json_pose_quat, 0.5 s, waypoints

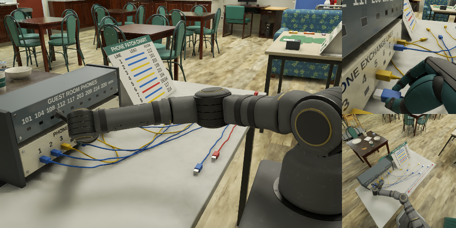R 687 -75 877, 66 -10 -75, -15 -99 0, 4, tips 12 28 104, 14 52 105, 6 38 53. Base. Camera 114 560 1312, 38 -84 -39, -91 -41 0
{"arm": {"position": [0.687, -0.075, 0.877], "rotation": [0.029, 0.932, -0.070, 0.355], "gripper": 0.004, "thumb": [0.012, 0.028, 0.104], "index": [0.014, 0.052, 0.105], "middle": [0.006, 0.038, 0.053]}, "base": [0.000, 0.000, 0.000]}

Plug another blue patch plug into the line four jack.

{"arm": {"position": [0.697, -0.075, 0.878], "rotation": [0.025, 0.933, -0.071, 0.353], "gripper": 0.000, "thumb": [0.014, 0.037, 0.101], "index": [0.014, 0.045, 0.103]}}
